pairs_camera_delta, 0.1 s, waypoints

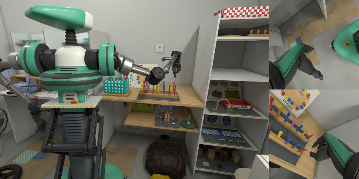R 359 -118 1253, 16 95 27, 16 -29 94, 6, tips 15 31 125, 16 62 125, 6 44 74, -10 40 66, -21 39 60. L -723 331 1083, 0 98 -22, 2 -22 -98, 96, tips 15 12 123, 21 -106 124, 4 -106 125, -13 -107 122, -28 -104 102. Base. Camera 1281, 0 -95 -30

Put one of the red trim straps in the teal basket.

R: position x=+6 y=+19 z=+7 rotation rx=+0.0 ry=+0.6 rz=-0.4 grip=+1 thumb thumb_x=+0 thumb_y=+0 thumb_z=+0 index index_x=-1 index_y=+0 index_z=+0 middle middle_x=+0 middle_y=+0 middle_z=+0 ring ring_x=+0 ring_y=+0 ring_z=-2 little little_x=+0 little_y=+0 little_z=-2 | L: position x=+0 y=+0 z=+0 | base forward=+0 left=+0 turn_left=+0.0
